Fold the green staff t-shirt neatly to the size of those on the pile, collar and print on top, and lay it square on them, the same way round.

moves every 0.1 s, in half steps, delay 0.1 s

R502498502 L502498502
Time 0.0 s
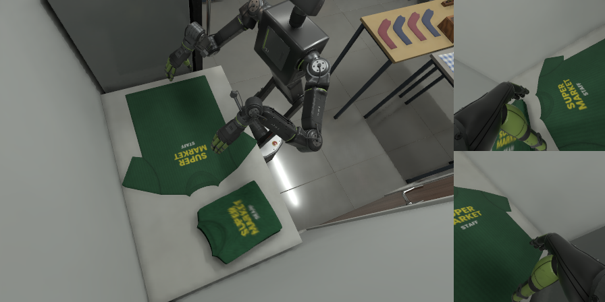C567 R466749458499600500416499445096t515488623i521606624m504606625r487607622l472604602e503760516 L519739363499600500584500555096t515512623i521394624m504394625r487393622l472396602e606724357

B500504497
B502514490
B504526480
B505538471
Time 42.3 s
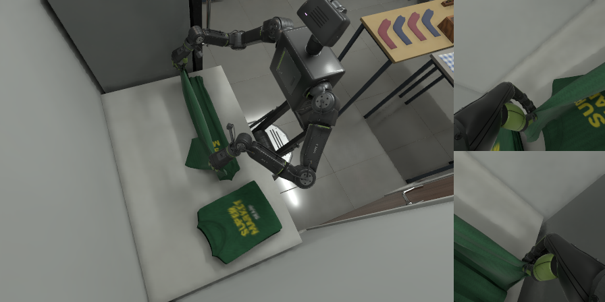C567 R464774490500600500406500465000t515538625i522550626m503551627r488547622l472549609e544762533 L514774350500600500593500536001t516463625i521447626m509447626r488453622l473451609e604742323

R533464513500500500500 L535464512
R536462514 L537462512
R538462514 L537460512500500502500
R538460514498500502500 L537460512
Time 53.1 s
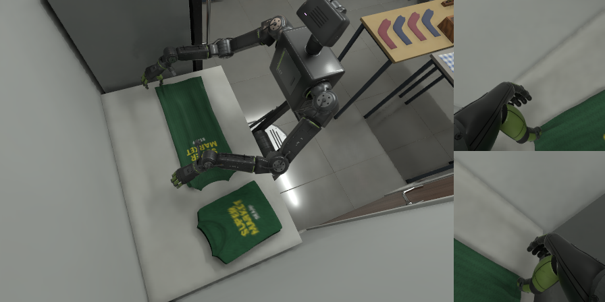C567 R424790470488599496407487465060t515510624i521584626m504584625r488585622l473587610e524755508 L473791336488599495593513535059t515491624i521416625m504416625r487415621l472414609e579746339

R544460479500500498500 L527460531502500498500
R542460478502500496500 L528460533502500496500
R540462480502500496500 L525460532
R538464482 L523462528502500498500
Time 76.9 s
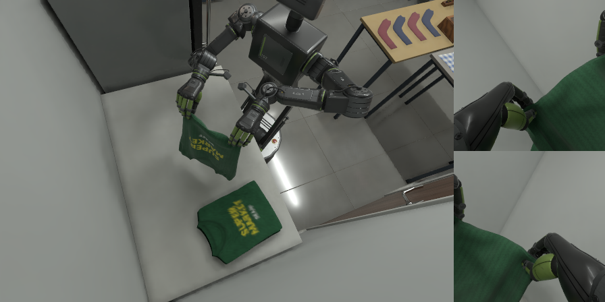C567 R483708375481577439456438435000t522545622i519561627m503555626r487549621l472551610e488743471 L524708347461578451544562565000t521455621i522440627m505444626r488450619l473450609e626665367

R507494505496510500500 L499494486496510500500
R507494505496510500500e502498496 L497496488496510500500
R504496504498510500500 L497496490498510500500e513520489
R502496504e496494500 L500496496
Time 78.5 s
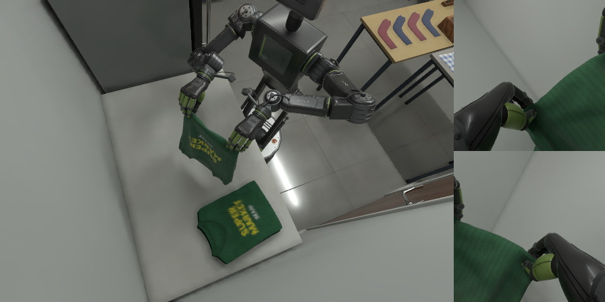C567 R484707376476575439451436441000t522545622i519561627m503555626r487549621l472551610e488742471 L523707343457577453549564560000t521455621i522440627m505444626r488450619l473450609e630669365

hold
hold
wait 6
B501501500
B504506500
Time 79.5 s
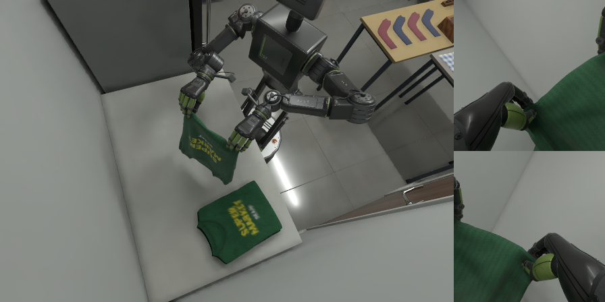C567 R484707376476575438451436441000t522545622i519561627m503555626r487549621l472551610e488742471 L523707343457577453549564560000t521455621i522440627m505444626r488450619l473450609e630669364

B511515500
B519526499
R505502489500500500500 B525535499
B530543499
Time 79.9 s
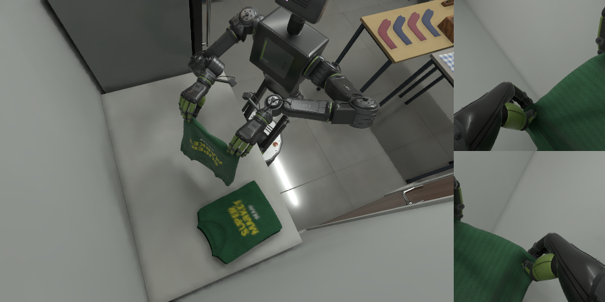C567 R486707365476575438451436441000t522545622i519561627m503555626r487549621l472551610e490742458 L524707332457577453549564559000t521455621i522440627m505444626r488450619l473450609e632669352

B534548499
B536550499
B537550499
B535549499
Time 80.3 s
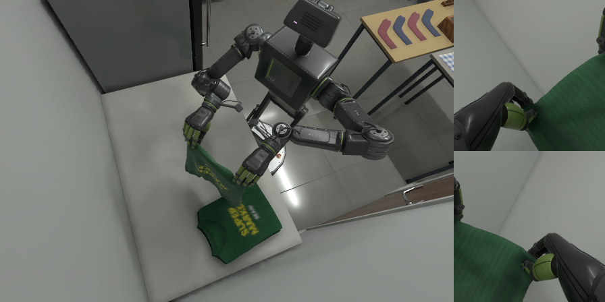C567 R491707334476575438451436441000t522545622i519561627m503555626r487549621l472551610e495742433 L530707301457577453549564560000t521455621i522440627m505444626r488450619l473450609e636669326

B532545499
B528538499
B523531499
R497496510 B515522500
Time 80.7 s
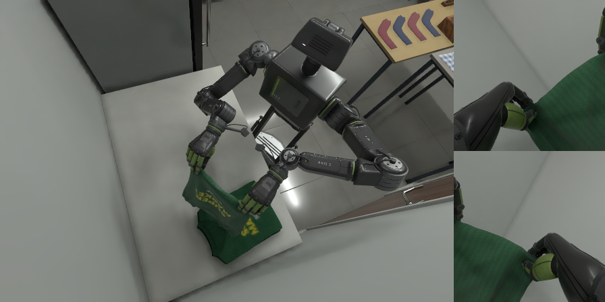C567 R495707314476575439451436441000t522545622i519561627m503555626r487549621l472551610e499742412 L533708282456577454549563560000t521455621i522440627m505444626r488450619l473450609e639668304

B508512500
hold
hold
hold
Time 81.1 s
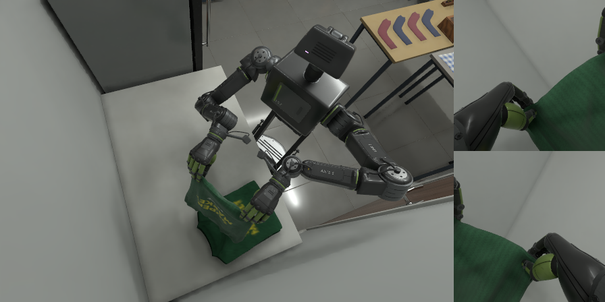C567 R495707314476575438451436441000t522545622i519561627m503555626r487549621l472551610e499742409 L533707281456577453549564559000t521455621i522440627m505444626r488450619l473450609e640668301

hold
hold
hold
hold
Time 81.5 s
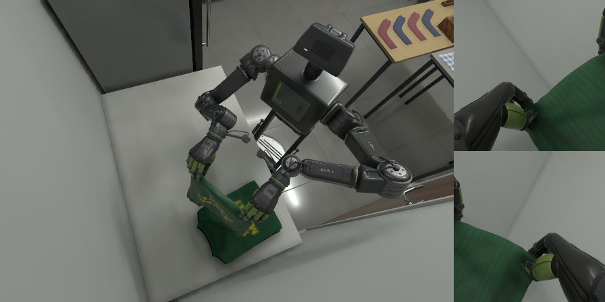C567 R495707312476575439451436441000t522545622i519561627m503555626r487549621l472551610e500742408 L534707280457577453549564560000t521455621i522440627m505444626r488450619l473450609e640669301

hold
hold
hold
L500498502
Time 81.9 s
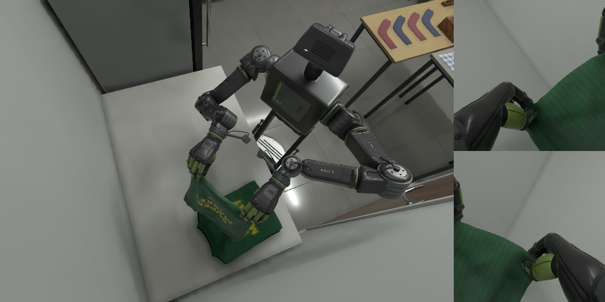C567 R495707313476575438451436441000t522545622i519561627m503555626r487549621l472551610e500742408 L534707280457577453549564559000t521455621i522440627m505444626r488450619l473450609e640669301

hold
hold
hold
hold
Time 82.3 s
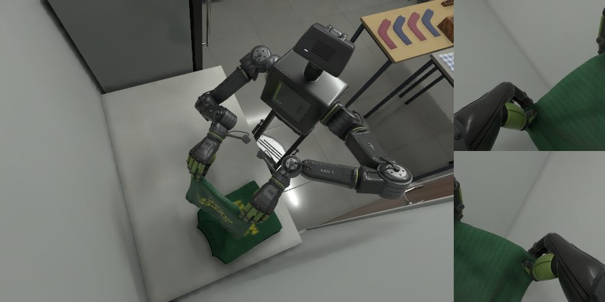C567 R495707313476575438451436441000t522545622i519561627m503555626r487549621l472551610e500742408 L534707280457577453549564559000t521455621i522440627m505444626r488450619l473450609e640669301

hold
hold
hold
hold
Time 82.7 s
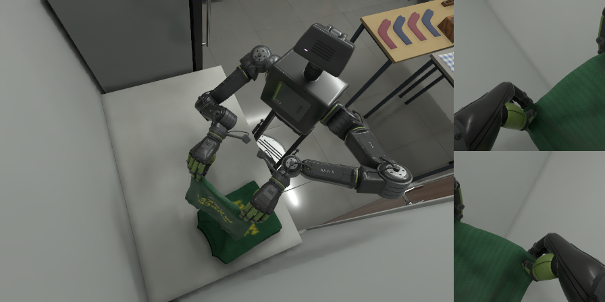C567 R495707313476575438451436441000t522545622i519561627m503555626r487549621l472551610e500742408 L534707280457577453549564559000t521455621i522440627m505444626r488450619l473450609e640669301

hold
hold
hold
hold
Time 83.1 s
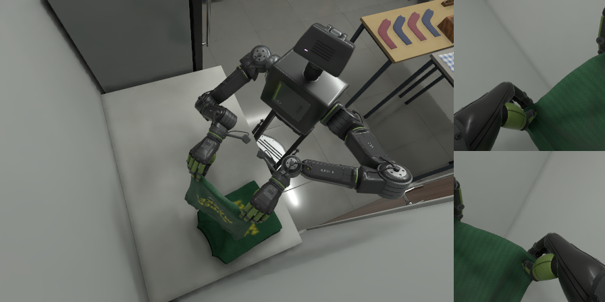C567 R495707313476575438451436441000t522545622i519561627m503555626r487549621l472551610e500742408 L534707280457577453549564559000t521455621i522440627m505444626r488450619l473450609e640669301

hold
hold
hold
hold
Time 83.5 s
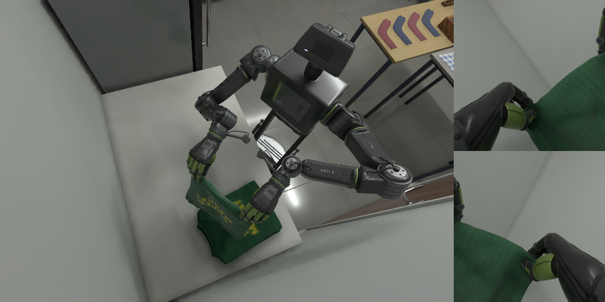C567 R495707313476575438451436441000t522545622i519561627m503555626r487549621l472551610e500742408 L534707280457577453549564559000t521455621i522440627m505444626r488450619l473450609e640669301

hold
hold
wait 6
R498498498500502500500 L496498496500502500500
R495498492500504500500 L489498487500504500500
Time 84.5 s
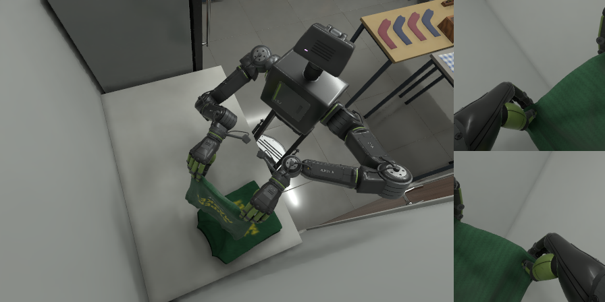C567 R495707313475575439450436441000t522545622i519561627m503555626r487549621l472551610e500742408 L533707280456577454550564559000t521455621i522440627m505444626r488450619l473450609e640669300

R495498486498506502500e501492492 L486498481498506500500
R492496485498506502500e497486492 L484496478498506502500
R490496485498508500500e495482492 L483496476498508502500
R490498485498508500500e497482490 L481498476498508502500
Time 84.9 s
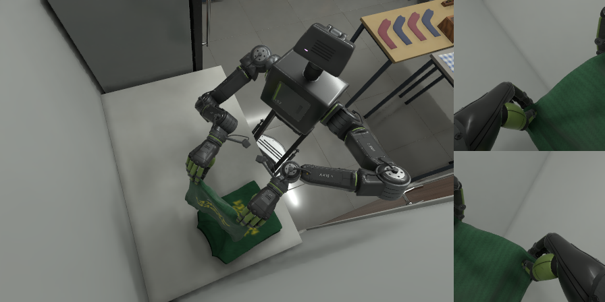C567 R493707309472574439448435444000t522545622i519561627m503555626r487549621l472551610e499739406 L529707274453576455552565556000t522455621i522440627m505444626r488450619l473450609e640671299

R490498483498508502500e499482488 L479498472498508502500
R490496481498510502500e499480486 L477496468498510502500
R488498477498510502500e497474486 L476496466498510500500
R486498477498510502500 L474498466500510500500
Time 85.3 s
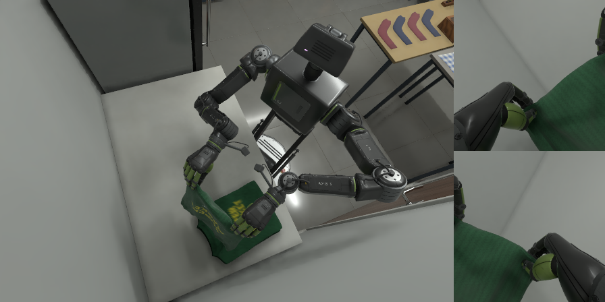C567 R490707304467574441446434448000t522545622i519561627m503555626r487549621l472551610e499734403 L525707268450576458555565552000t522455621i522440627m505445626r488450619l473450609e638673298

R486496477498510500500 L472496467498510502500
R488498477498510500500 L474498466498510504500
R488496477498510502500 L474496464498510502500
R490496477498510502500 L474496464498510502500e472506499
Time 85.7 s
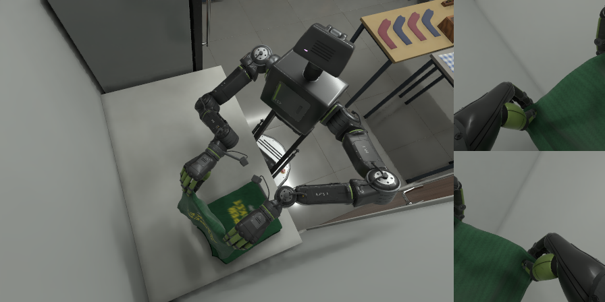C567 R487707298463573443442433453000t522545622i519561627m503555626r487549621l472551610e501732399 L519708259446575461558566548000t522455621i522440627m505445626r488450619l473450609e634676297

R488498477498510502500 L474496466498510502500
R488498479496510502500 L474498466498510502500
R488496479496510502500 L474496466498510502500
R488496479498510502500 L477496468498508502500
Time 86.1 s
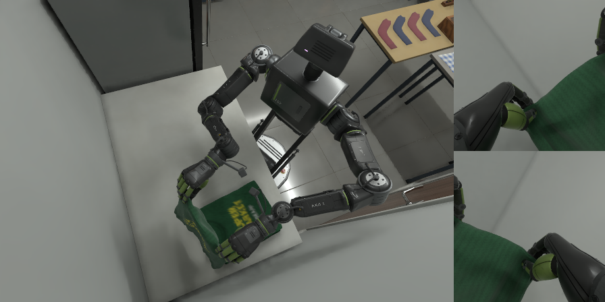C567 R484707292457571445440432459000t522545622i519561627m503555626r487549621l472551610e505730394 L512708250442574465561567542000t522455621i522440627m505445626r488450619l473450609e627677297

R490498481498510502500 L479496472498508502500
R490498485498508502500 L479496474498508502500
R493496487498506500500 L481494476498506502500
R491496487498506500500 L482496480498506502500
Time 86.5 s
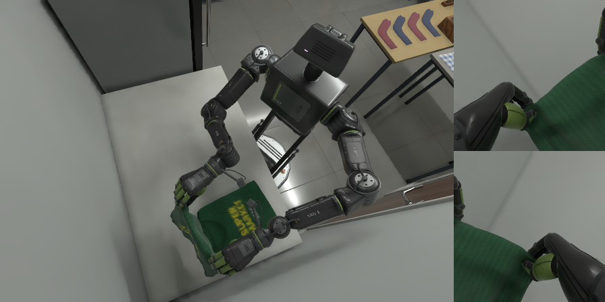C567 R481707287453571447438431463000t522545622i519561627m503555626r487549621l472551610e508727390 L507707244440573468562568538000t522455621i522440627m505445626r488450619l473450609e620679298

R493498489498506500500e509480485 L484498484498506502500
R493498493500506502500e503478490 L488496485498504500500
Re499482494 L495496494500502500500
R500496502
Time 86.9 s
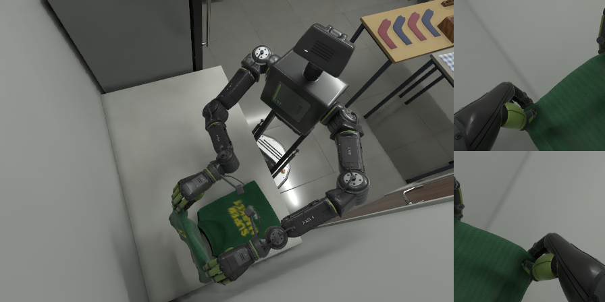C567 R480707284450570449437431465000t522545622i519561627m503555626r487549621l472551610e509723388 L504708239438573470564569535000t522455621i522440627m505445626r488450619l473450609e615680299

L502496504
hold
hold
hold
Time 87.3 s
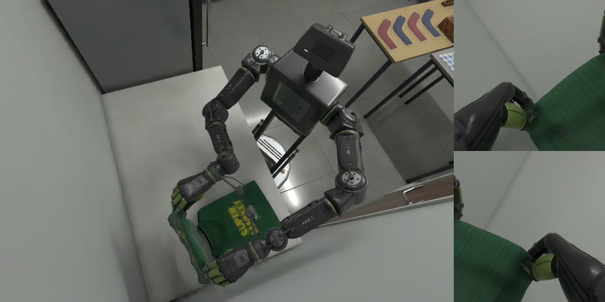C567 R480707284450570449437430465000t522545622i519561627m503555626r487549621l472551610e509723388 L504707239438572470563569535000t522455621i522440627m505445626r488450619l473450609e615680299

hold
R501498506
hold
hold
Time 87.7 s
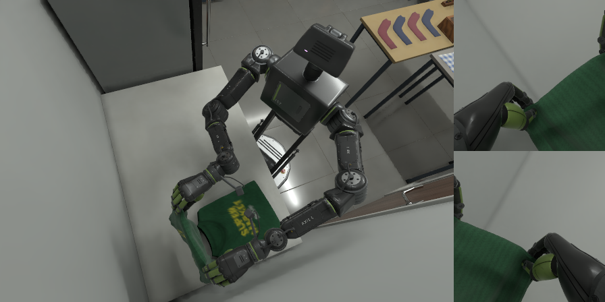C567 R480707284450570449437431465000t522545622i519561627m503555626r487549621l472551610e509723388 L504707239438573470563569535000t522455621i522440627m505445626r488450619l473450609e615680299

hold
hold
hold
hold
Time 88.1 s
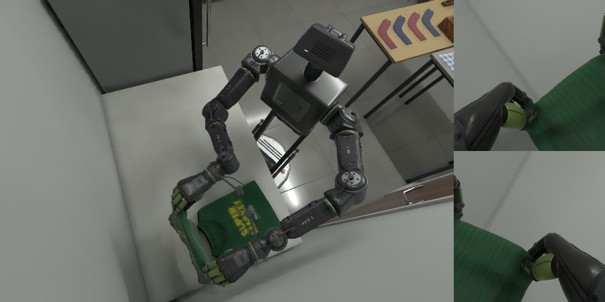C567 R480707284450570449437431465000t522545622i519561627m503555626r487549621l472551610e509723388 L504707239438572470563569535000t522455621i522440627m505445626r488450619l473450609e615680299

hold
hold
hold
hold
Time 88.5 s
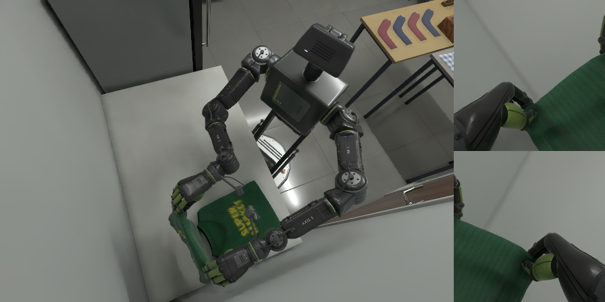C567 R480707284450570449437430465000t522545622i519561627m503555626r487549621l472551610e509723388 L504707239438572470563569535000t522455621i522440627m505445626r488450619l473450609e615680299

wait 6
R503506506 L503508506
R505516506 L505518508
R505522506 L505522508
R505522506 L507522505
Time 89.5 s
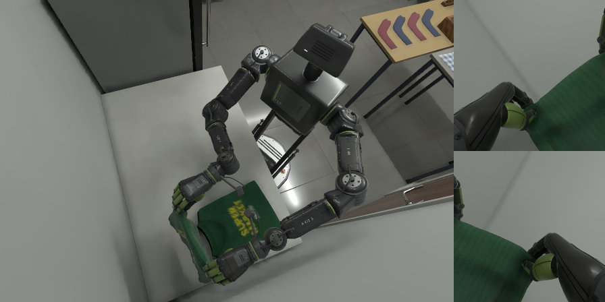C567 R480711284450570449437431465000t522545622i519561627m503555626r487549621l472551610e509725388 L505711239438573470563569535000t522455621i522440627m505445626r488450619l473450609e617684297

R505526508 L507524507
R507526507 L507526507
R511528509 L511528509
R515526510 L515528512
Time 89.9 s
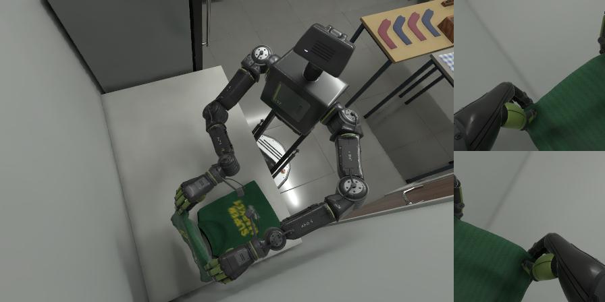C567 R482718285450570449437430465000t522545622i519561627m503555626r487549621l472551610e509730390 L507718240438573470563569535000t522455621i522440627m505445626r488450619l473450609e620690295

R522524514500500498500 L522524514
R528520517 L528522517
R530522519 L530522519500502498500
R532522519500500498500 L532522519502502498500
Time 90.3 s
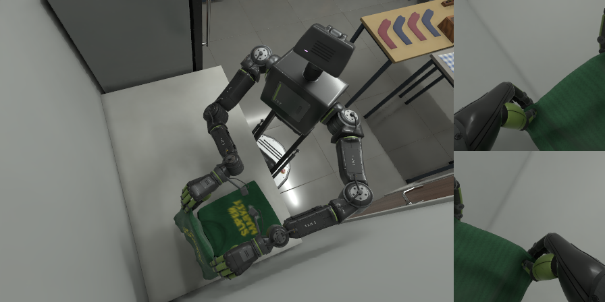C567 R488723288451571449437431465000t522545622i519561627m503555626r487549621l472551610e510735392 L512723243438573470564569535000t522455621i522440627m505445626r488450619l473450609e628695293

R532524519 L532524521
R532524519 L532524521
R532526521502500498500 L532526521500500498500
R532528521e505518508 L532526521
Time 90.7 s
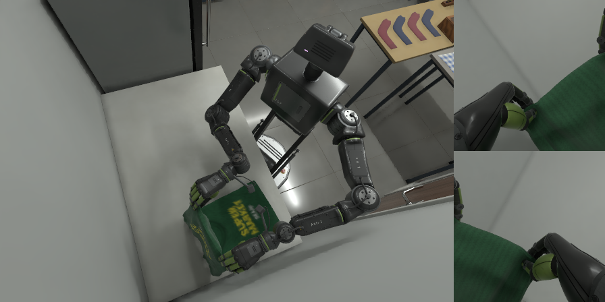C567 R496730292452572450436432465000t522545622i519561627m503555626r487549621l472551610e512741394 L520730247439574470565568535000t522455621i522440627m505445626r488450619l473450609e637701291

R534528521e505518508 L532528521502500498500
R535530523500502498500 L535530523
R535528523 L535530523
R536530520502500498500 L535530523500500498500e530518503
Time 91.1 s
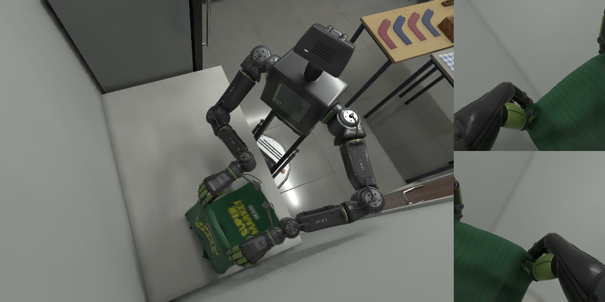C567 R502736296452572450435433465000t522545622i519561627m503555626r487549621l472551610e513746396 L527736251440574471565567536000t522455621i522440627m505445626r488450619l473450609e645706292

R534530521 L534530521
R534530521 L535530523502502498500
R535530523502500498500 L535532523
R535530523 L535528523
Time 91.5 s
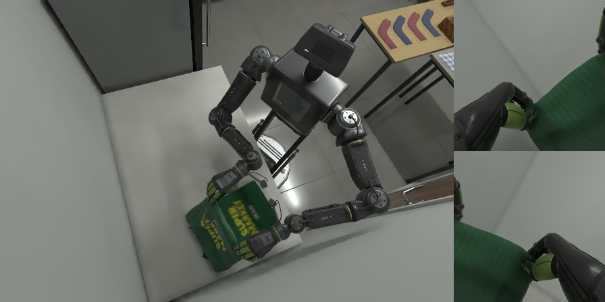C567 R511744300453574451434434464000t522545622i519561627m503555626r487549621l472551610e516752398 L535745255441576472566565536000t522455621i522440627m505445626r488450619l473450609e653710293

R534530521500500498500 L534528521500500498500
R536530520500500498500e513518507 L534530521502500498500
R534528521e511514505 L532530521
R532528521502500498500 L532528521500500498500
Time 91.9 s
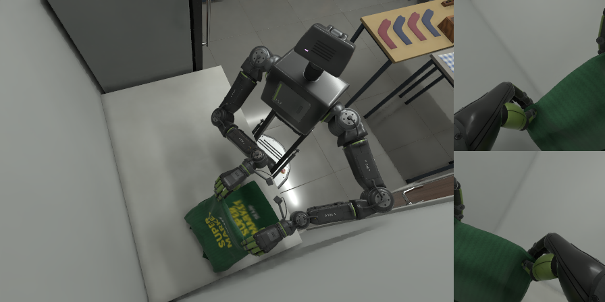C567 R518751304454574451433435464000t522545622i519561627m503555626r487549621l472551610e519756400 L542751259442576472567565537000t522455621i522440627m505445626r488450619l473450609e660715295

R532528521 L532528521
R532528519 L532526521502500498500
R530526519500500498500 L530526519
R528524519 L528524517
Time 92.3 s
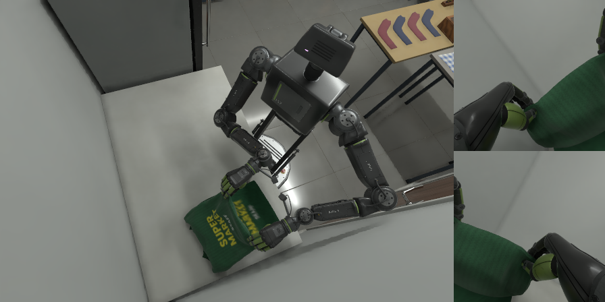C567 R526758308455575451432436463000t522545622i519561627m503555626r487549621l472551610e522760402 L550758263443577473568563537000t522455621i522440627m505445626r488450619l473450609e666718298

R528524517502500498500 L528524517500500498500
R526524515 L526522517
R524522516 L526522515502500498500
R524520516500500498500 L524522516
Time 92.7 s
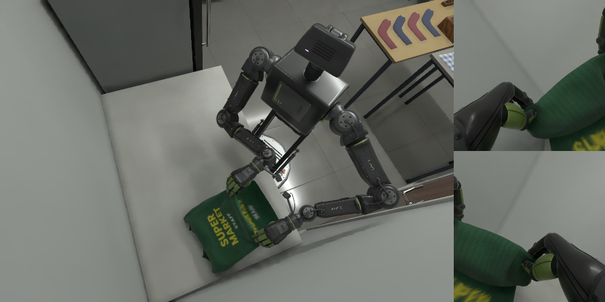C567 R531763311456576452432437463000t522545622i519561627m503555626r487549621l472551610e526764404 L555763266444578473568562538000t522455621i522440627m505445626r488450619l473450609e671720300

R524520516e508506501 L522518516
R522518516502500498500e500496496 L522518514
R520516514e497494494 L519516512500500498500
R517516512e499496494 L517514512
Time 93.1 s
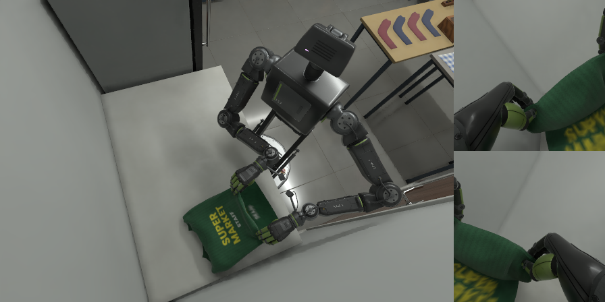C567 R536768313457577453431438462000t522545622i519561627m503555626r487549621l472551610e526764404 L560768268444579473569562538000t522455621i522440627m505445626r488450619l473450609e675721303

R515514512r500499500e499496494 L517514512
R515510510500502498500e501496494 L515512512502500500500
R509504507 L509504507
R502500504 L502500504
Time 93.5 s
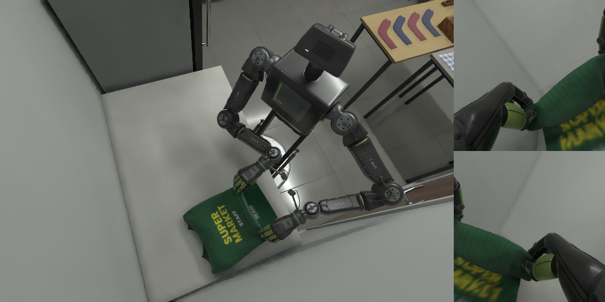C567 R539771315457577453430438463000t522545622i519561627m503555626r487549622l472551610e526764404 L563771270445579474569561538000t522455621i522440627m505445626r488450619l473450609e677722304

hold
hold
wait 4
R505502506 L505502506500500498500
R511508509 L511508509
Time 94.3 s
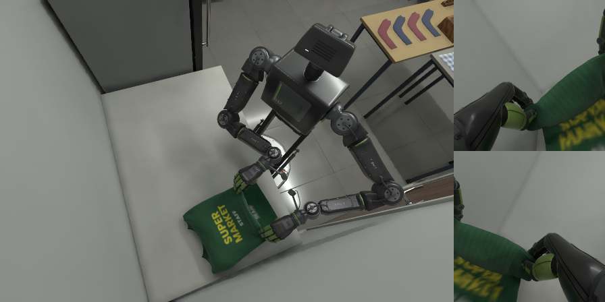C567 R539771315457577453430439463000t522545622i519561627m503555626r487549622l472551610e526764404 L563771270445579474569561539000t522455621i522440627m505445626r488450619l473450609e677722304

R515512510 L515510510
R515514512500500498500 L515512510
R517516512 L517514512500500498500e506496503
R519518512502500498500 L520518514502500498500
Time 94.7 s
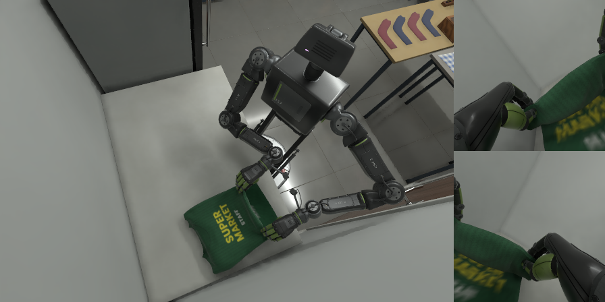C567 R542775317458578453430439462000t522544622i519561627m503555626r487549622l472551610e528766405 L567775272446580474570560539000t522455621i522440627m505445626r488450619l473450609e679722305

R520520514 L520518514
R520520516 L522522516502500498500
R522520516500500498500 L522520516
R524520516 L522518514500500498500
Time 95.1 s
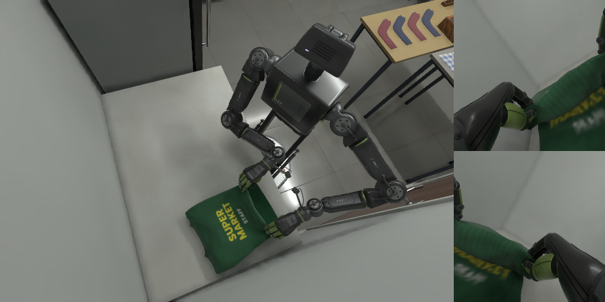C567 R547780319459579454429440462000t522544622i519561627m503555626r487549622l472551610e531769407 L571780274447581475571559539000t522455621i522440627m505445626r488450619l473450609e681722307

R524520516502500498500e514506501 L522520516502502498500
R524520516e514504499 L524520516
R524518514502502500500 L524518514
R522516514504502500500 L522516514502500498500
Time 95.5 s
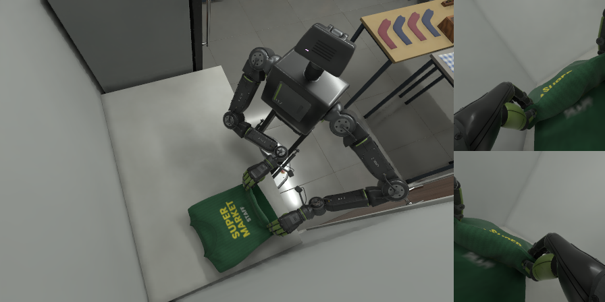C567 R553785323459580455429442461000t522544622i519561627m503555626r487549622l472551610e535770407 L577785278447582476572558539000t522455621i522440627m505445626r488450619l473450609e684721308

R520514514504502500500 L520514514
R517512512 L517512512
R515510510 L513510511
R513508509502502500500e519510506 L511508509502502500500
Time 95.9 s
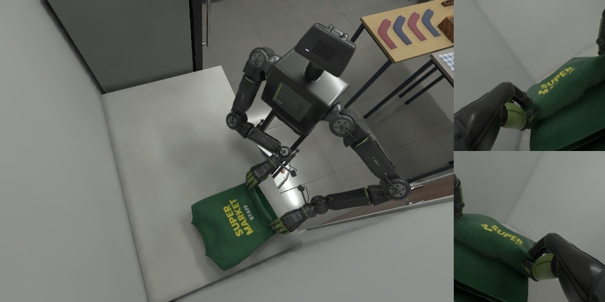C567 R556788324459580457428442461000t522544622i519561627m503555626r487549622l472551610e538772408 L580788279448582477572557540000t522455621i522440627m505445626r488450619l473450609e685721309

hold
R502500504 L502498504
hold
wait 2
R502500504 L502500504
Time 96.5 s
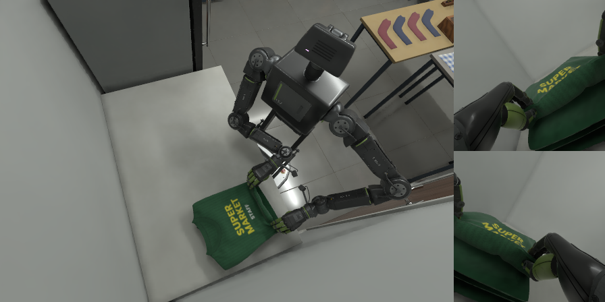C567 R557789325459581458428443461000t522544622i519561627m503555626r487549622l472551610e540773408 L581789280448582478572557540000t522455621i522440627m505445626r488450619l473450609e685721310

R505502506 L505502506
R507504507 L507504507
R509506507 L509504507
R509506507 L507504507
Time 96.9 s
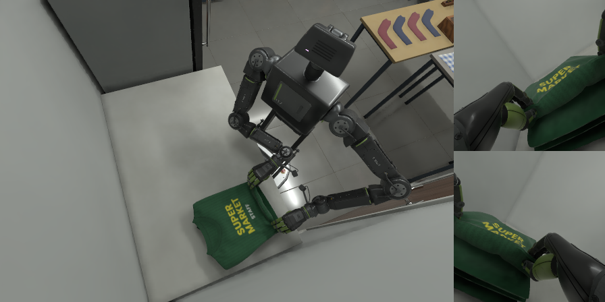C567 R558790326458581458428443461000t522544622i519561627m503555626r487549622l472551610e541773409 L583790281448582478572557539000t522455621i522440627m505445626r488450619l473450609e686720310

R507504507e513508509 L507504505
Re511508509
hold
hold
